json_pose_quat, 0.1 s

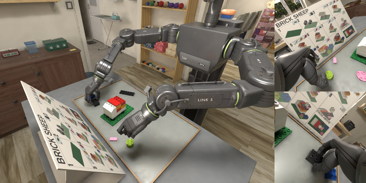R 668 -249 27, 0 0 -100, 100 -2 0, 29, tips 12 17 104, 20 58 105, 5 58 106, -9 34 56, -18 33 50. L 668 98 108, -4 -29 -96, -99 14 0, 27, tips 13 -12 91, 13 -67 92, 6 -36 62, -9 -34 55, -18 -32 50. Base. Camera 864 376 535, -52 -62 -59, -77 63 1
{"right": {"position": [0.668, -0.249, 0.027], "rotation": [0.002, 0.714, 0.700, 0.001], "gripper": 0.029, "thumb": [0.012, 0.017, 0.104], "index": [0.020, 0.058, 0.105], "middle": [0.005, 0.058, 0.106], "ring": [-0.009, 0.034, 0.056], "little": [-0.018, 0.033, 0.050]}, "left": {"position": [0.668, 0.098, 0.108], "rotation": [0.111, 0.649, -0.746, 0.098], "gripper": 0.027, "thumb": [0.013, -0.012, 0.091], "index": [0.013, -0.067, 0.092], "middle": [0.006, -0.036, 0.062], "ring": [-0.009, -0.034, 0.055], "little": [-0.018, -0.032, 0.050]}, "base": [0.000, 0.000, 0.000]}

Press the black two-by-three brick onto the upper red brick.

{"right": {"position": [0.668, -0.248, 0.032], "rotation": [0.001, 0.713, 0.701, 0.000], "gripper": 0.012, "thumb": [0.015, 0.040, 0.098], "index": [0.019, 0.049, 0.103], "middle": [0.005, 0.049, 0.101], "ring": [-0.009, 0.034, 0.054], "little": [-0.018, 0.033, 0.048]}, "left": {"position": [0.668, 0.098, 0.107], "index": [0.013, -0.067, 0.091], "little": [-0.018, -0.032, 0.049]}}
